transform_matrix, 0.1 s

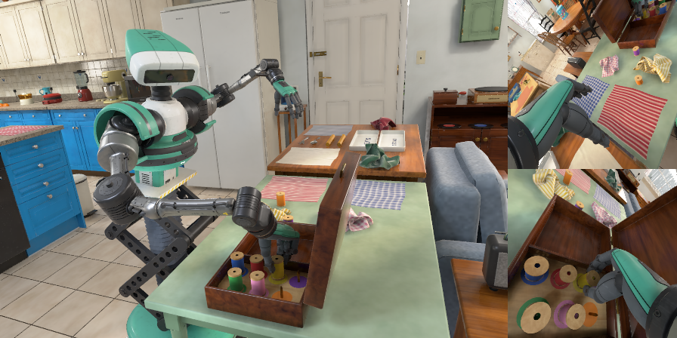R 565 -352 74, 0 0 -100, 30 95 -1, 24, tips 15 27 124, 24 67 125, 6 66 125, -10 43 56, -22 42 51. L 399 336 304, 0 0 -100, -82 57 0, 96, tips 15 12 123, 21 -106 124, 4 -106 125, -13 -107 122, -28 -104 102. Base. Camera 815 -1042 564, -37 87 -32, 93 36 -9
right matrix: -0.953 0.302 -0.003 0.565 0.302 0.953 -0.005 -0.352 0.001 -0.006 -1.000 0.074; gripper: 0.024; thumb: 0.015 0.027 0.124; index: 0.024 0.067 0.125; middle: 0.006 0.066 0.125; ring: -0.010 0.043 0.056; little: -0.022 0.042 0.051
left matrix: -0.573 -0.820 0.003 0.399 -0.820 0.573 -0.002 0.336 0.000 -0.004 -1.000 0.304; gripper: 0.096; thumb: 0.015 0.012 0.123; index: 0.021 -0.106 0.124; middle: 0.004 -0.106 0.125; ring: -0.013 -0.107 0.122; little: -0.028 -0.104 0.102
base: 0.000 0.000 0.000

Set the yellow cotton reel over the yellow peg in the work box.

right matrix: -0.953 0.303 -0.003 0.564 0.303 0.953 -0.005 -0.352 0.001 -0.005 -1.000 0.070; gripper: 0.010; thumb: 0.016 0.042 0.121; index: 0.023 0.061 0.124; middle: 0.006 0.059 0.122; ring: -0.010 0.044 0.055; little: -0.021 0.041 0.052
